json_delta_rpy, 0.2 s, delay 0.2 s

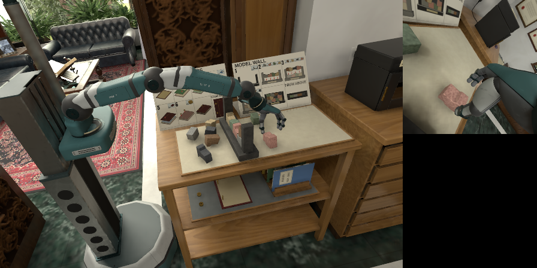R 842 -145 96, 1 -19 -98, 100 6 0, 66, tips 15 6 124, 24 87 126, 7 87 126. Base. Camera 411 -934 733, 12 80 -59, 97 -22 -11

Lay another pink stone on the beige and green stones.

{"arm": {"position": {"x": -0.9, "y": -1.0, "z": -24.2}, "grip": 0.57, "thumb": {"thumb_x": 0.0, "thumb_y": 3.0, "thumb_z": 0.0}, "index": {"index_x": 0.0, "index_y": -2.1, "index_z": 0.0}, "middle": {"middle_x": 0.0, "middle_y": -2.5, "middle_z": 0.0}}}
